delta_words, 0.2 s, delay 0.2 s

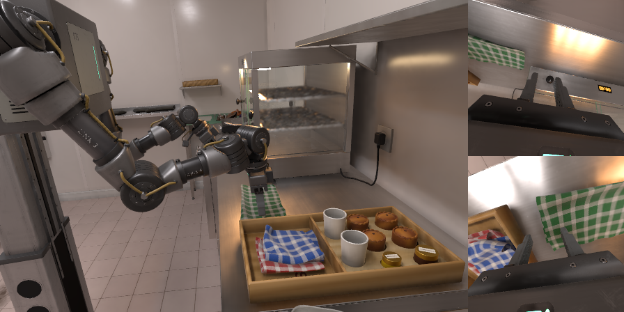R 52 400 762, 8 100 4, -1 -4 100, 57. L -66 334 1100, 59 81 5, -7 0 100, 33. Base. Camera 456, -2 30 95, 100 7 0

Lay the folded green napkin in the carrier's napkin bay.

R down 31 away 15 tipnear 1 cw 1 tipleft 4 L right 0
